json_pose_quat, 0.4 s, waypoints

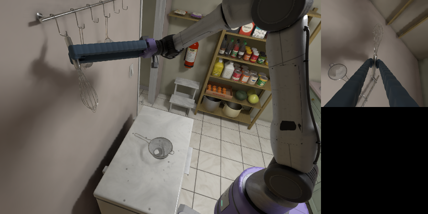R 866 141 828, 51 86 4, -59 32 74, 19. Camera 376 520 1112, 28 -70 -66, -88 -46 12
{"arm": {"position": [0.866, 0.141, 0.828], "rotation": [0.428, -0.068, 0.690, 0.580], "gripper": 0.019}}

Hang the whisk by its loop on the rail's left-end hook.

{"arm": {"position": [0.883, 0.134, 0.812], "rotation": [0.510, -0.167, 0.666, 0.519], "gripper": 0.000}}
